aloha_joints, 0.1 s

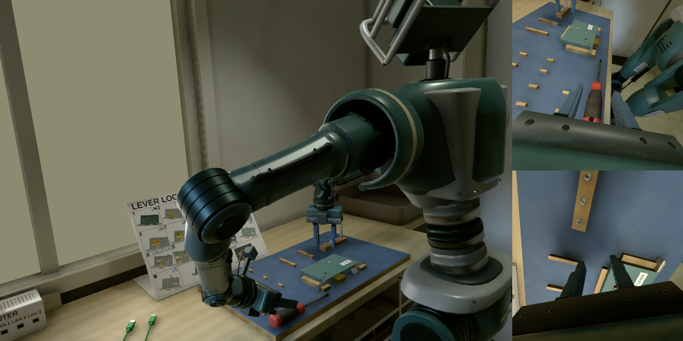R joints 67 28 -95 97 -113 78 -46, 417 -86 73, 1 0 -100, -88 -48 -1, 42. L joints 30 81 -83 104 -25 46 -129, 258 255 77, 0 -87 -49, -100 0 0, 50. Torso joints 487. Base. Camera -350 806 550, 76 -62 -19, -64 -77 -7
[0.532, 1.421, -1.456, 1.814, -0.444, 0.802, -2.249, 0.45, 1.175, 0.493, -1.653, 1.701, -1.966, 1.357, -0.809, 0.38, 0.487, 0.000, 0.000, 0.000]

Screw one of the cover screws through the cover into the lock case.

[0.532, 1.421, -1.456, 1.814, -0.445, 0.802, -2.248, 0.45, 1.209, 0.547, -1.660, 1.622, -1.907, 1.324, -1.128, 0.17, 0.487, 0.000, 0.000, 0.000]
